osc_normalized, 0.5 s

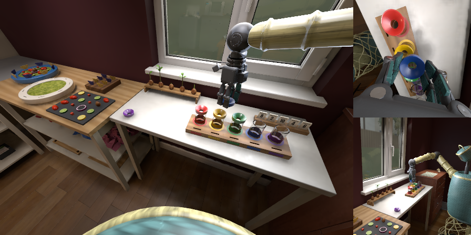R 655 -85 967, -6 -7 -100, 77 -64 0, 55. Base. Camera 132 19 1298, 73 17 -67, 23 -97 0

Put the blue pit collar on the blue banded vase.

[-0.183, -0.695, -0.138, -0.029, 0.029, -0.001, 0.07, 0.000, 0.000, 0.000]
